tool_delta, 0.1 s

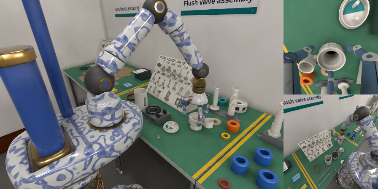R 242 524 735, -1 100 -1, 5 1 100, 96, tips 0 -56 147, 49 28 147, -49 28 147. Base. Camera 593, -4 45 89, 100 8 0

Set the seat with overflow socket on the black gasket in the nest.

R500501501500500500501t500501500i500500500m500500500 B500500500
